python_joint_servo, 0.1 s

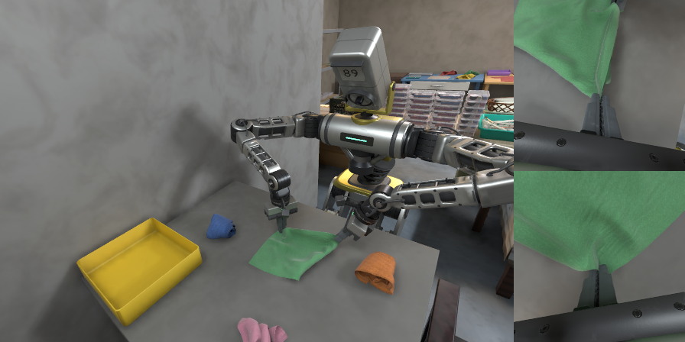R joints 97 38 -115 114 86 -69 14, 379 -137 13, 0 0 -100, 88 -47 0, 2. L joints 105 47 -123 131 78 -37 9, 336 68 53, 11 -49 -86, -98 -22 0, 2. Torso joints 333. Base. Camera 943 330 637, -63 -63 -45, -68 73 -8
right.servo_j([1.689, 0.667, -2.008, 1.998, 1.504, -1.201, 0.238])
right.gripper.move(0.002)
left.servo_j([1.826, 0.818, -2.155, 2.290, 1.360, -0.638, 0.149])
left.gripper.move(0.002)
torso.move(0.333)
base.move(0.000, 0.000, 0.000)

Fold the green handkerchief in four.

right.servo_j([1.690, 0.679, -2.009, 2.008, 1.496, -1.195, 0.220])
right.gripper.move(0.005)
left.servo_j([1.832, 0.819, -2.152, 2.293, 1.370, -0.642, 0.146])
left.gripper.move(0.005)
